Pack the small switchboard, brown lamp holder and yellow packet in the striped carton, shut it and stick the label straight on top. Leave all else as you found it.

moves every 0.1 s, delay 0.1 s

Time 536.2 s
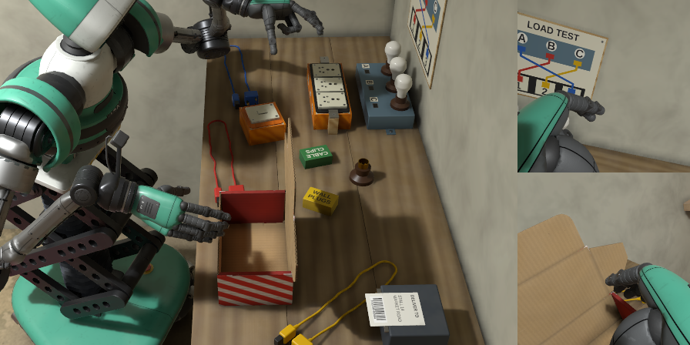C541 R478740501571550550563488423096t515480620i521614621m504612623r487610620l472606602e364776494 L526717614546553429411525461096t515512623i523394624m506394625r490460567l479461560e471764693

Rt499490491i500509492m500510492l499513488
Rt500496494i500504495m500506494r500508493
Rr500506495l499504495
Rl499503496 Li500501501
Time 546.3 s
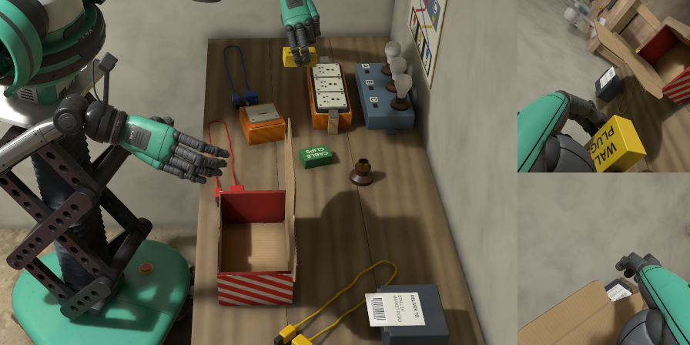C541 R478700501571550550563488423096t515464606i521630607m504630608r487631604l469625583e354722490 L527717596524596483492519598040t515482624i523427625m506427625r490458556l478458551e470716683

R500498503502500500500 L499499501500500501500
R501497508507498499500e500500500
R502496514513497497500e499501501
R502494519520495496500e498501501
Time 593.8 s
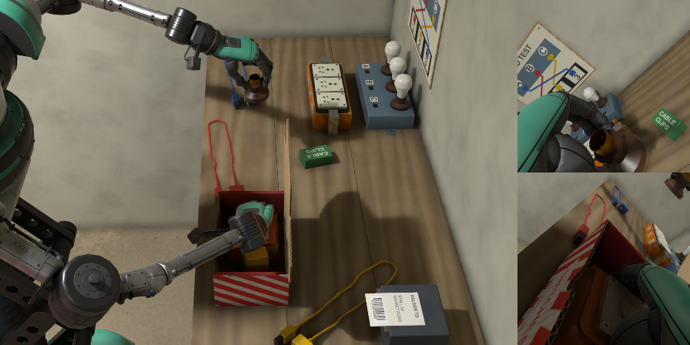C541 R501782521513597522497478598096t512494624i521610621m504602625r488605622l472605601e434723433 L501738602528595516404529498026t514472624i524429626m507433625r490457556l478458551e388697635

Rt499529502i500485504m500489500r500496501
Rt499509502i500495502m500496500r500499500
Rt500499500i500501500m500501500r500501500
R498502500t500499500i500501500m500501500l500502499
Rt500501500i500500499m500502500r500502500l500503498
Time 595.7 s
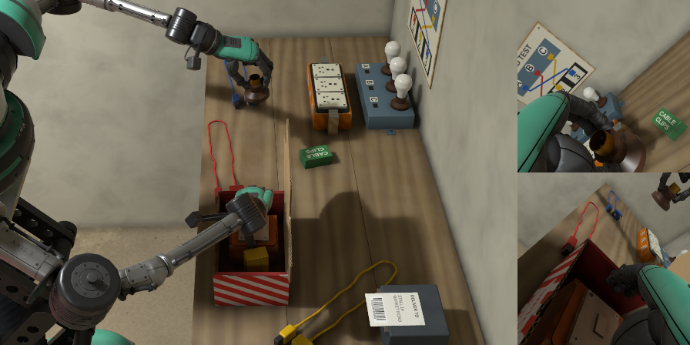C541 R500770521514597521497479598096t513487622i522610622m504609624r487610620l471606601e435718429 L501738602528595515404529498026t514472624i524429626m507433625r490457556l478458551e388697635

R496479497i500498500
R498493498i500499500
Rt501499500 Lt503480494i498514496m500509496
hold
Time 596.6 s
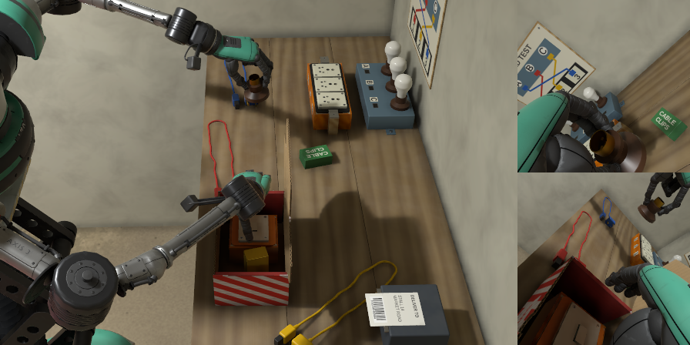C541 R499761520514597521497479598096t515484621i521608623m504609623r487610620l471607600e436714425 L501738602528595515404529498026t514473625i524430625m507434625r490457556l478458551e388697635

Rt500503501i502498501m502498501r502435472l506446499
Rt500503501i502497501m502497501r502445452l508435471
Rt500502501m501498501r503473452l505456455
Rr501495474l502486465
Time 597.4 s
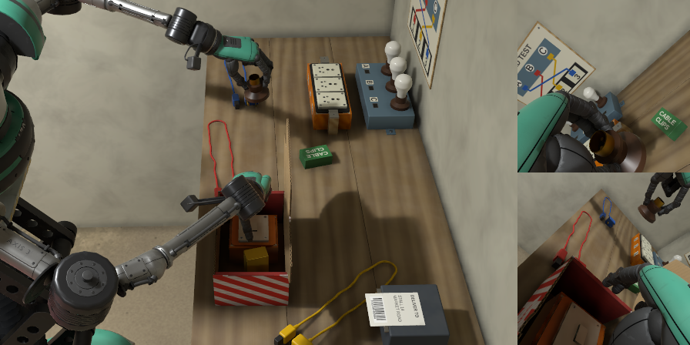C541 R499761520513597521497479598096t515488623i524605624m506606625r490540567l478539561e436714425 L501738602528595515404529498026t514473625i524430625m506434625r490457556l478458551e388697635

R499501491502517503500t500508501i500492501m500490500
R499500490503518503500t500507500m500495500
R499500490503518503500t500506500i500496500m500495500
R499501490503518503500t500505500m500495500 Lt502478493m501507497
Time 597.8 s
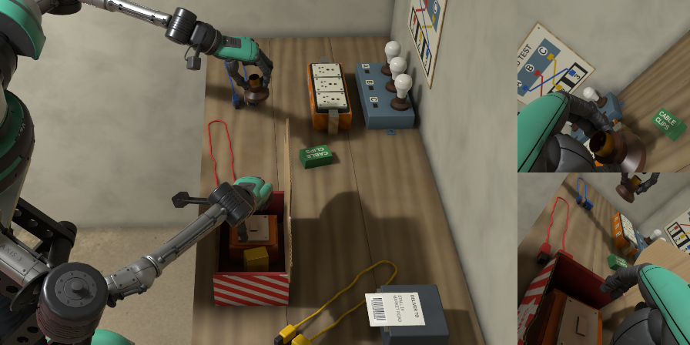C541 R500761516514597521522476595083t515498624i524595625m506597625r490540566l479539560e433713419 L501738602528595515404529498026t514473625i524430625m506434625r490457556l478458551e388697635

R500501491503518502500t500509501i500495500m500494500r500500499l500500499
R500501491503518503500t500503500i500498500m500498500l500499500
R499501490503518503500t500504500i500496500m500495500l500499500
R499500490503518503500t500507500i500495500l500500499e498500497
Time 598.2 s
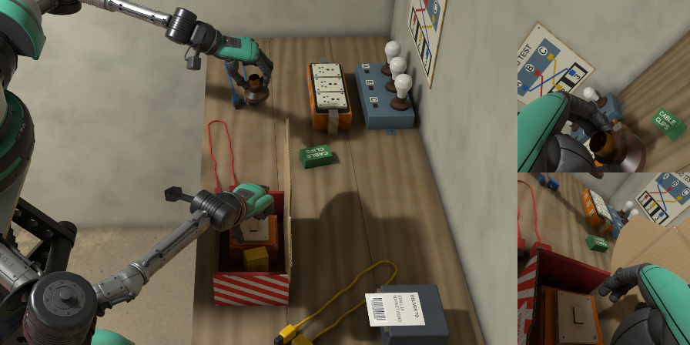C541 R500761513516596521547474584072t515504625i524590625m506592625r490540566l479539559e430712414 L501738602528595515404529498026t514473625i524430625m507434625r490457556l478458551e388697635

R499500490503518503500t500501500i500498500m500498500r500500501l500501500
R499501491503518503500t500501500i500498500m500499500
R499501491502518503500t500507500i500495500m500495500r500501499l500500499
R500501491502518503500t500501500i500498500m501498500r500501500l501500500
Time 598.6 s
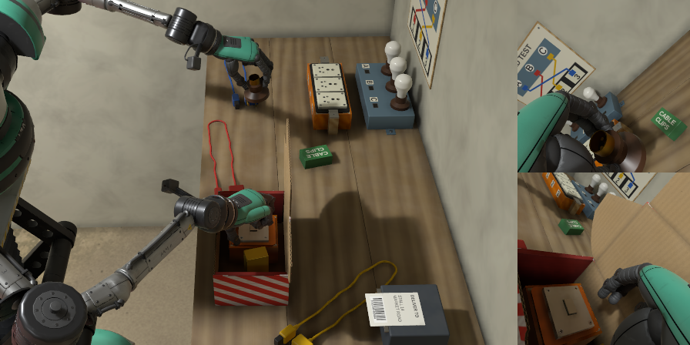C541 R500761509517596521569473567065t515507625i524586625m506588625r490540566l478539559e427714410 L501738602528595515404529498026t514473625i524430625m507434625r490457556l478458551e388698635

R500501491503519503500t500504500i500497500m500497500
R500501491503519503500t500497500i500502500m501500500r500500501l500500501
R499500491503518503500
R499500490503518503500
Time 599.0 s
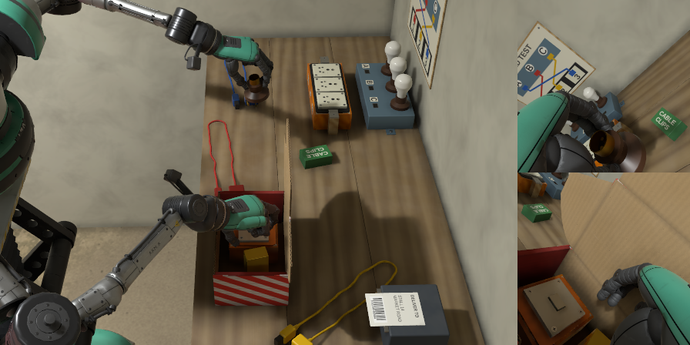C541 R501761505518596521586475545059t515510625i524584625m507585625r490541566l479539559e424719410 L501738602528595515404529498026t514473625i524430625m507434625r490457556l478458551e388697635

R500500490503518503500
R500501491502518503500m499500500
R500501493502514502500
R499501496e505501507
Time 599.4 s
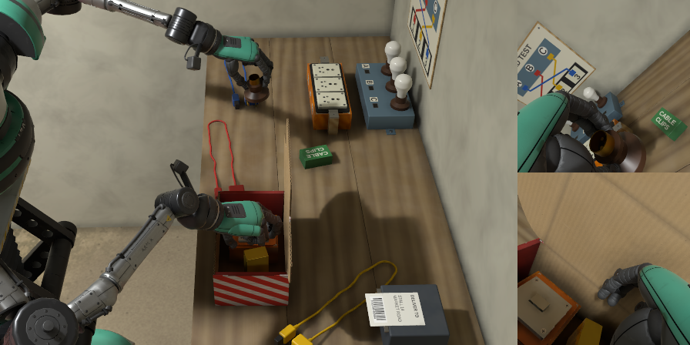C541 R501761502519596520596478519062t515509625i524586625m506585625r490540566l478539560e422723412 L501738602528595515404529498026t514473625i524430625m507434625r490457556l478458551e388697635

hold
hold
R498500499500500500500
R499500499
R500506498500499500500
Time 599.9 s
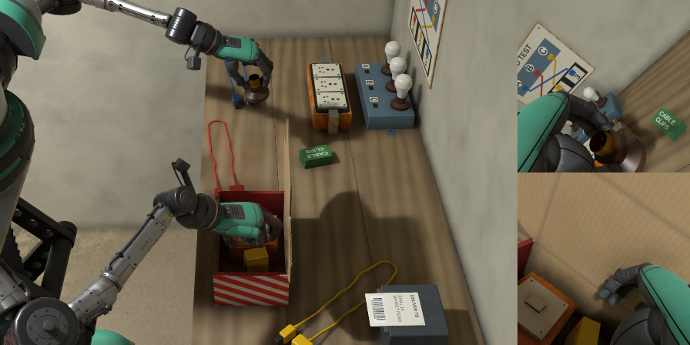C541 R501761501519596520596478516062t515508625i524586625m506585625r490540566l478539560e422723412 L501738602528595515404529498026t514473625i524430625m507434625r490457556l478458551e388697635

R502516496500497500500
R502523496500497500500
R501525497
R500523498t500504500i500495500m500495500
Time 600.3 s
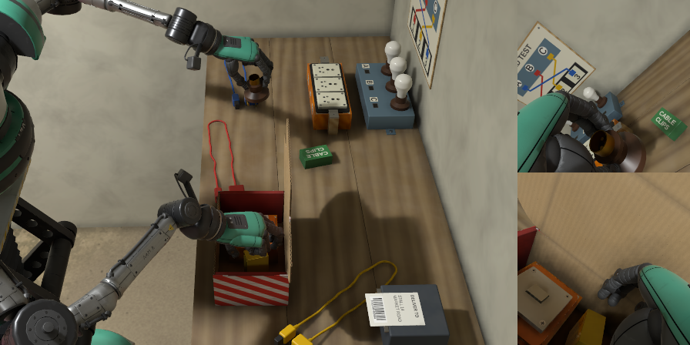C541 R502768501518596520596478519062t515508625i524586625m506585625r490540566l478539560e421724412 L501738602528595515404529498026t514473625i524430625m507434625r490457556l478458551e388697635

R499521499
R498515499i500495500m500495500
R498507499t500504500i500495500m500495500
R499502499i500495500m500495500
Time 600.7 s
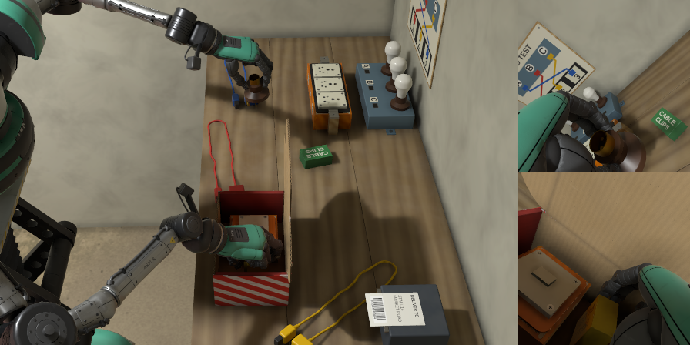C541 R502775500518596520596478519053t515512625i524580625m506580625r490540566l478539560e419728413 L501738602528595515404529498026t514473625i524430625m507434625r490457556l478458551e388697635

Rt500504500i500495500m500495500
Rt500504500i500495500m500495500
Rt500504500i500495500m500495500
Rt500501500i500499500m500499500
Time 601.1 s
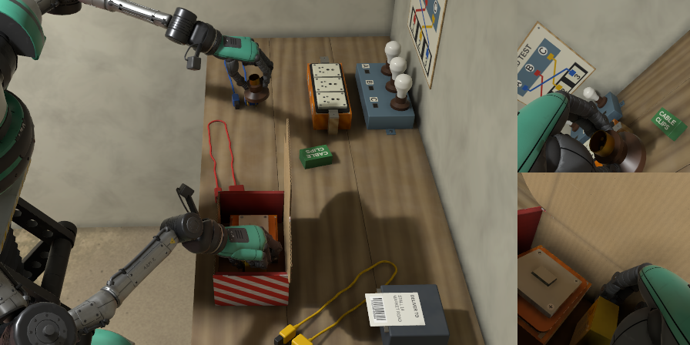C541 R502776501518596520596478519044t515516625i524575625m506574625r490540566l478539560e419728414 L501738602528595515404529498026t514473625i524430625m507434625r490457556l478458551e388697635

Rt500506499i500499500m500499499r500500498l501500499
Rt500510498i499498499m500498499r500500497l501500497
Ri499497499m500497499r500500497
Rt500509499i500494499m500494499r500500497l501500497
R498498499496502499500r500500497
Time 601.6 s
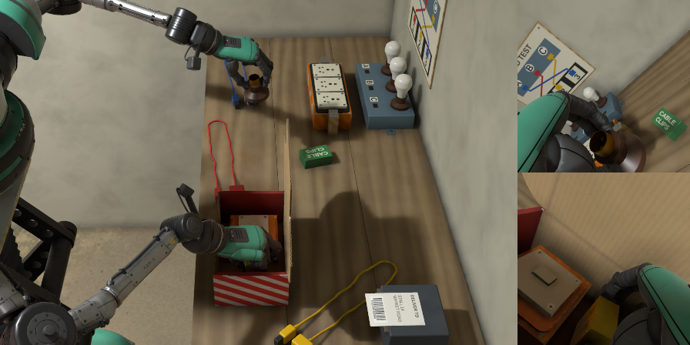C541 R502776501518596520596478519042t515518624i523575625m506575625r490540564l479539557e419728414 L501738602528595515404529498026t514473625i524430625m507434625r490457556l478458551e388697635

R498494499490505498500r500500497l500500498
R497494499486507497500i499496500r500500497l500500498 Lt503478493m500506498
R498498498483507497500e517499522
R499500497482506498500t501510499m500496499r500501497l500501498
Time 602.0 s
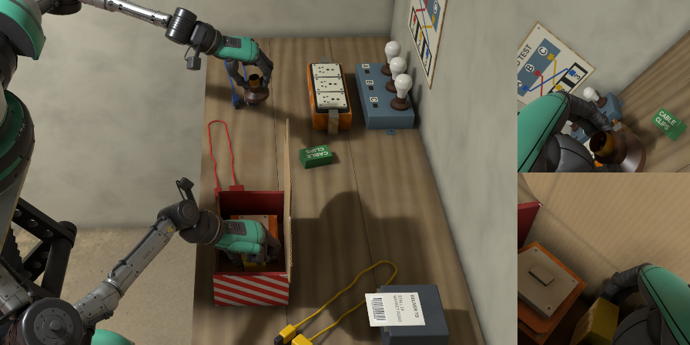C541 R502774500521597507596478516042t515517624i524573625m506573625r490540560l479539554e422728417 L501738602528595516404529498026t514473625i524430625m507434625r490457556l478458551e388697635

R499501497482505498500
R498503497483505498500
R498503497483506498500r499501498l500501499
R499503497482506498500
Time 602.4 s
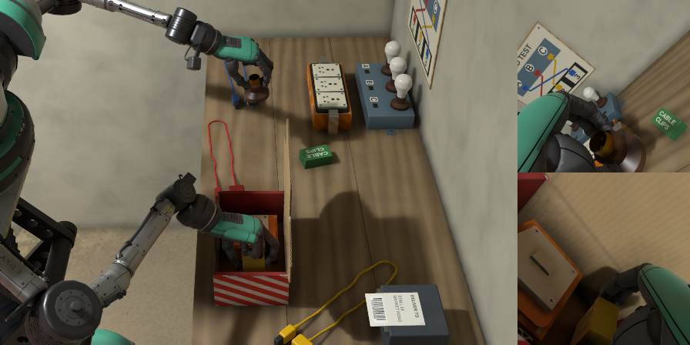C541 R502774498523595480597479513041t515517625i523574626m506573625r490541558l479540553e427728425 L501738602528595516404529498026t514473625i524430625m507433625r490457556l478458551e388698635

R499504497482505499500
R499503497487504499500r500502499l500501499
R498501498494502499500
hold
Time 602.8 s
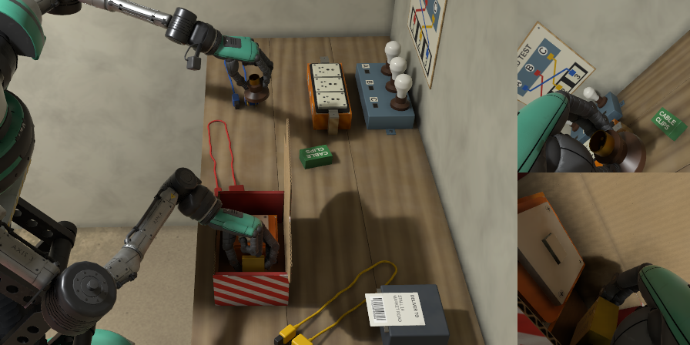C541 R502775496522587456597480511041t515517625i523574626m506573625r490542556l478541551e431729435 L501738602528595515404529498026t514473625i524430625m507433625r490457556l478458551e388698635

R499500499500500500500
hold
hold
hold
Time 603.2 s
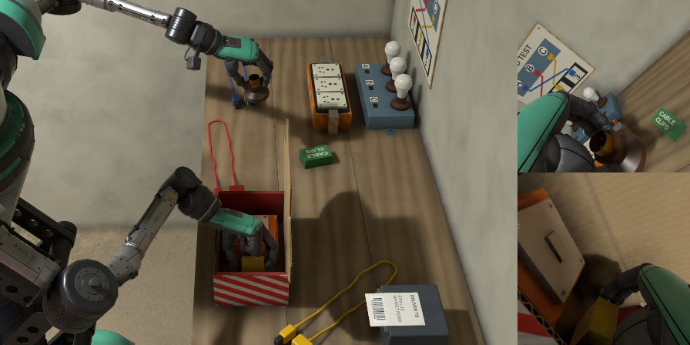C541 R502775496522586454597480510041t515517625i523574626m506573625r490543556l478542551e431729435 L501738602528595515404529498026t514473625i524430625m507433625r490457556l478458551e388698635

R499506505
R498512510501500500500
R498513509507500500500
R498512505513500500500e497503498
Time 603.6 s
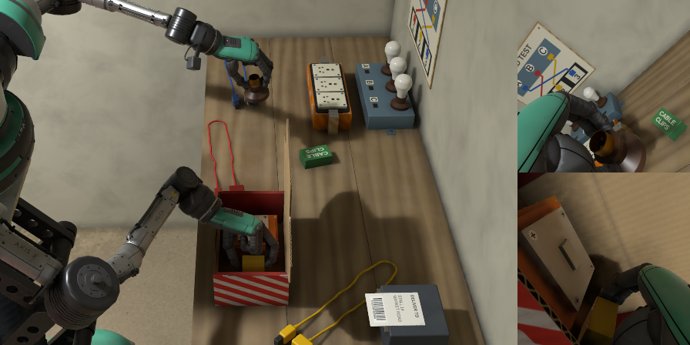C541 R502778500522587456597480510041t514517624i523574626m506574625r490543556l478542551e431730438 L501738602528595516404529498026t514473625i524430625m507433625r490457556l478458551e388697635

R499512500517500500500
R499513498519500500500
R498513496518500500500
R498511496516500500500
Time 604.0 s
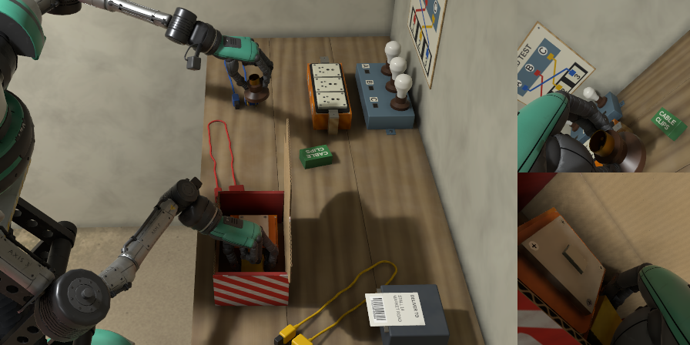C541 R502783501522595478598478505041t515518625i523574626m506573625r490543556l478542551e428732433 L501738602528595515404529498026t514473625i524430625m507433625r490457556l478458551e388698635

R499507497510500500500
R499506498504500500500t504508499i500494499
hold
hold
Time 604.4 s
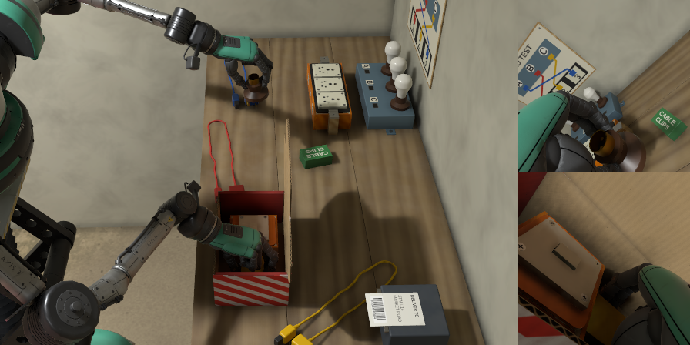C541 R501784501522597490598478502040t513518624i524574626m506573625r490543556l478542551e425733428 L501738602528595515404529498026t514473625i524430625m507433625r490457556l478458551e388697635

R499504499t504506499i499496499m500497499
R499502499t501502500i500499500m500499500
Rt500499500i500501500m500501500
R499499499t500499500i500501500m500501500 L499500495
R499483499t500498500i500502500m500502500 L498503476500502500500
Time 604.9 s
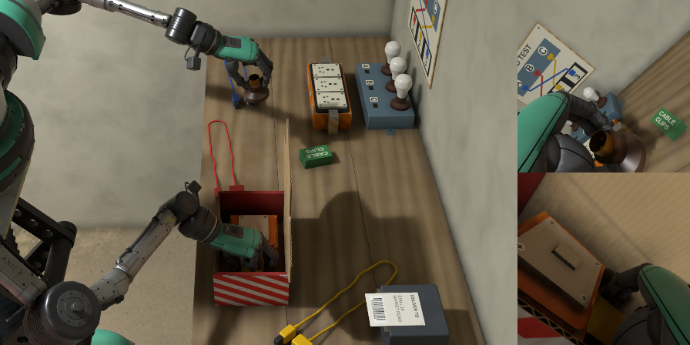C541 R502784501522597490598478502042t513518624i524575626m506574625r490543556l478542551e425733428 L501738602528595515404529498026t514473625i524430625m507433625r490457556l478458551e388698635

R499465498t500497500i500502500m500502500e510489500 L497505455500504500500
R500456498t500494500i500506500m500505500r500499501l500499501e512486500 L496506445500505500500
R499457496t501498500i500503500m500503500r500499502l500500503e511487500 L496507444500505500500
R496459488502501500500t502499500i500502499m500503500r500498506l501498505e505488492 L496507444500505500500
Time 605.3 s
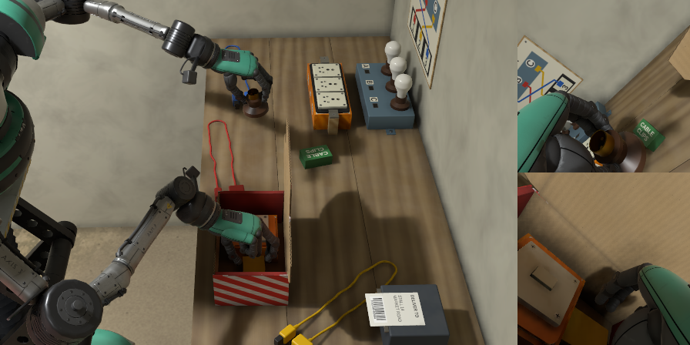C541 R502772501522597490597478502049t513514624i524578626m506578625r490543556l478542551e427729426 L501740587529595514404529502026t514473625i524430625m507433625r490457556l478458551e394704632

R493462477504501499500t502503500i500499499m500499500r500498509l501498508e498488481 L496507444500505500500
R489469463506502499500t501502500i500499500m500499500r500499505l501499504e489488469 L497506444500505499500
R486477453508502499500t501503500i500497500m500498500r500499504l501499503e480487461 L496507444500505499500
R485480449509502499500t500504500i500498500e473484458 L496507444500505500500
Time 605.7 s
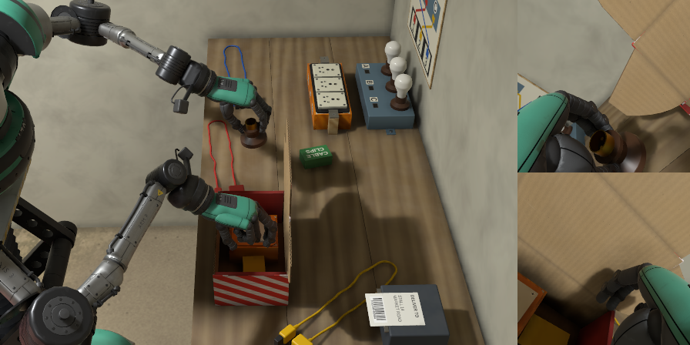C541 R499755493524597495597476500050t515514624i524579625m506579625r490541564l478540558e424724416 L500743563530595511405529509026t514473625i524430625m507433625r490457556l478458551e405714623

R485479449509502498500t500502500i500498500m500498500r500500502e469480459 L496507444500505500500
R485480450508503498500t500502500e468475462 L497507445500505500500
R486480450508503499500t500506500i500497500m500497500r500501498l500501498 L496507446500505500500
R487480449509502499500t500499500i500500501m500500501r499500500l500501500 L497507446500504500500
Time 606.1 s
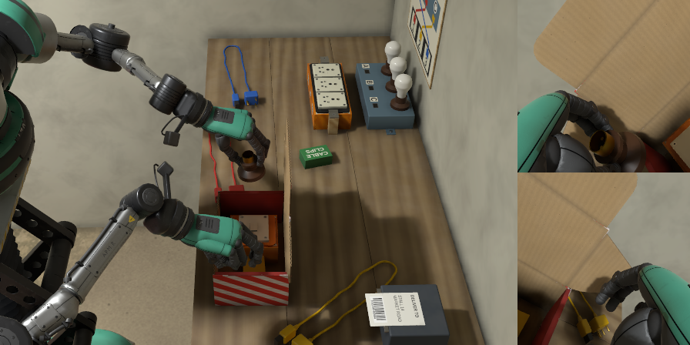C541 R493746472527596507596474493045t515517624i524577625m506577625r490540566l479539559e409714395 L499746539530595509406529516026t514473625i524430625m507433625r490457556l478458551e416722610

R488480449511502499500t500503500i500497500m500498500r500500499 L496508445500504500500
R494481453514501500500t500501500m500498500r500500501l500499501 L496507444500505499500e518507465
R502484459516500501500 L496507445500505499500e516504466
R513490473518499501500t500506499i500496499m500496499r500500499l500500499 L497507445500505500500e514503464
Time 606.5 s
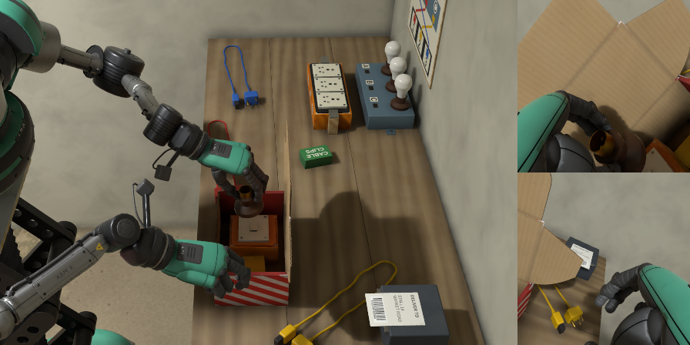C541 R489737452528594522596474487039t515520624i524574625m506575625r490540565l479539559e389694382 L497749516531595507407529523026t514473625i524430625m507433625r490457556l478458551e425727593

R519494487517498501500t500499500i500499500m500499500r500500501l501500500 L497507449500505500500
R514499495511498501500t500503500i500498500m500498500r500500499 L498504468
Rt500499501i500500501r500500501l500500501 L499502489
Rt500503500i500499500m500498500l500501500
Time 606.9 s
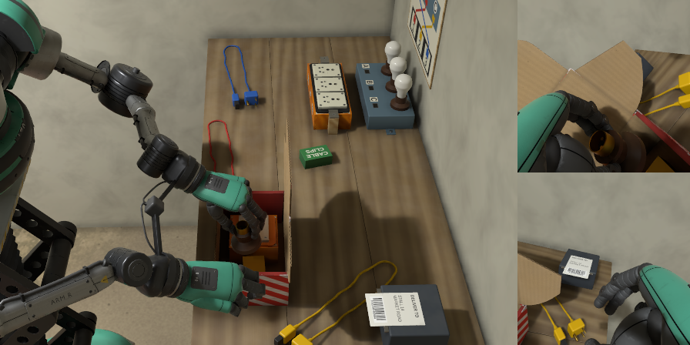C541 R495733445526587543597479484035t515522624i524572625m506572625r490540566l479539559e385689381 L497752496531595506408528528026t514473625i524430625m507433625r490457556l478458551e430729578

R497500500t500499500m500500501l500500501 L498500501t504478493
Rt500499500m500501500l501500500
Ri500501500
R499502497
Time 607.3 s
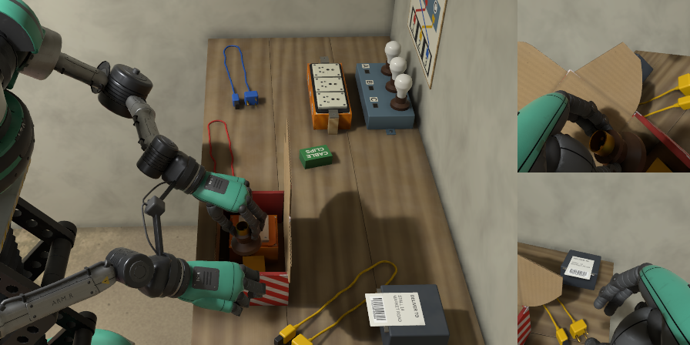C541 R495733446526587543597479484033t515523624i524571625m506572626r490540566l479539560e386689381 L497752496532595505409529528026t514473625i524430625m507433625r490457556l478458551e430729578

R499502497 L500502499
hold
Rm500499500
hold
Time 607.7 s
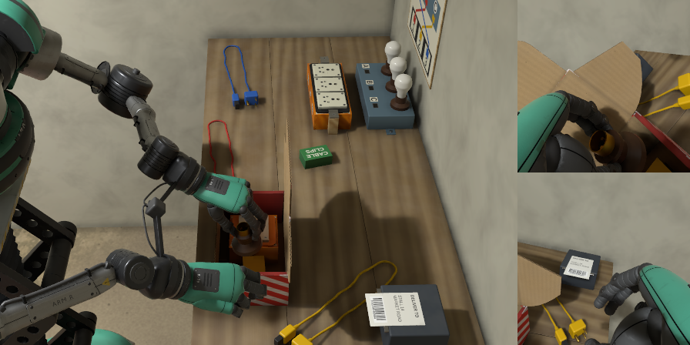C541 R495733445526587543597479484034t515522624i524572625m506572625r490540566l479539560e385689381 L497752496531595506408529528026t514473625i524430625m507433625r490457556l478458551e430729578

hold
R513503504508498501500 L505510507
R527505510515496502500 L511521514
R535507515518495503500 L510530511
R536508517518495503500 L505533504
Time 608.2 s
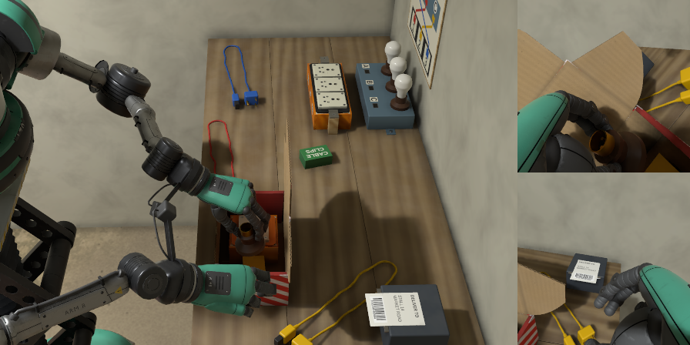C541 R501734448523582553597483485034t515522624i524572625m506571625r490540566l479539560e390695382 L499756500532595506409529528026t515473625i524430625m507433625r490457556l478458551e428730581

R536509518518495502500 L500533500
R533508516517496502500 L498530499e494506503
R519505510511498501500 L498526499e496504503
R505502503 L499520499
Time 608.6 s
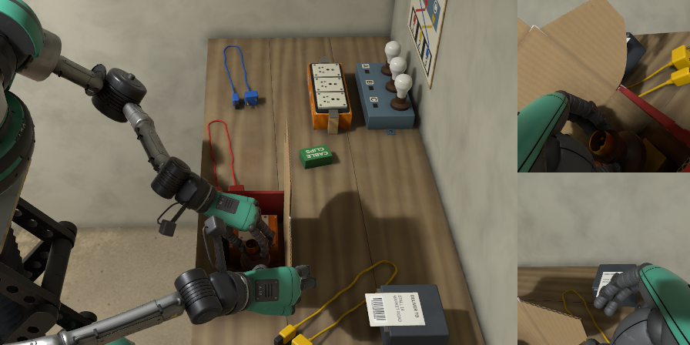C541 R517736457515566574599491489034t515522624i524572625m506571625r490540566l479539560e404709391 L501770501531595506409529528026t515473625i524430625m507433625r490457556l478458551e425733581

R499500498 L498511498
hold
R498501498500500500500
hold
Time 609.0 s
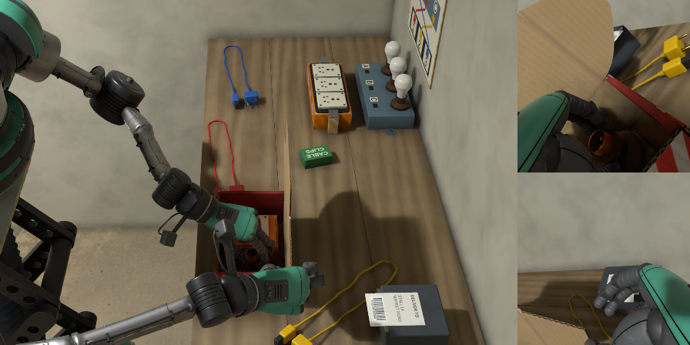C541 R518737458514563576599491489034t515522624i524572625m506571625r490540566l479539560e406711392 L501775501532595506409529528026t515473625i524430625m507433625r490457556l478458551e424735581

hold
R499501498 Lt501487496i499508498m500504499
L499501499t500498500i500502500m500501500
L499502499t500501500i500499500m500499500
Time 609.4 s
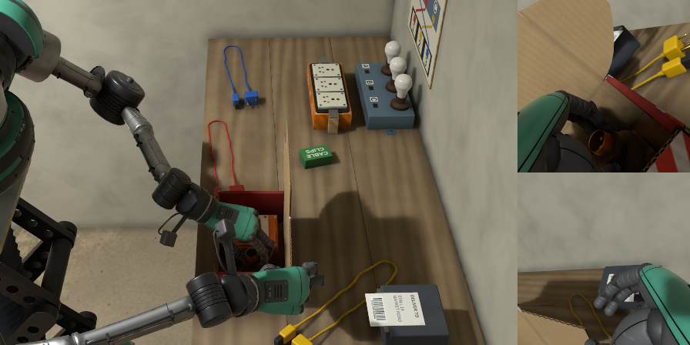C541 R518737458514563576599491489034t515522624i524572625m506571625r490540566l479539560e406711392 L501775501531595505408529528027t515473624i524429625m507433625r490457556l478458551e424735581

Lt500501500i500499500m500499500
Lt500502500i500498500m500498500
Lt500502500i500498500m500498500
Lt501510500i499493500m500492500r500502502l500501502
